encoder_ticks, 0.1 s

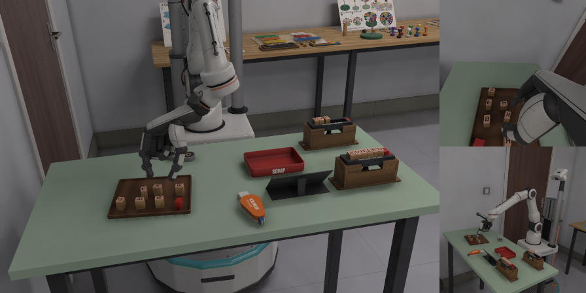R joints -3 15 106 -70 82 125, 609 -151 71, 35 -18 -92, -45 -89 0, 25, tips 21 34 177, 21 99 178, 9 61 105, -14 57 94, -30 55 85. Torso joints 352. Camera 1561 -76 610, -89 8 -45, 11 99 -5
2018,2214,3250,1248,2985,3466,25,21,34,177,21,99,178,9,61,105,-14,57,94,-30,55,85,352

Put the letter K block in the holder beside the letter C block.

2017,2215,3251,1248,2981,3469,24,21,34,177,21,98,178,9,61,105,-14,57,94,-30,55,84,352
